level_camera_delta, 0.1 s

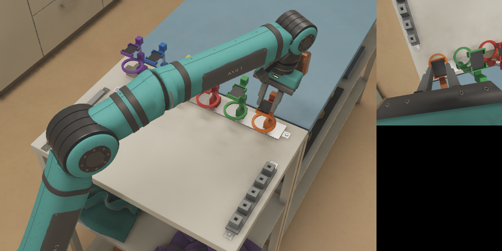R 202 943 927, -18 98 -8, -84 -11 53, 30. Camera 1089, -1 74 67, 100 1 0

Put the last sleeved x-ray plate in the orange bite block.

R501503501500498489497
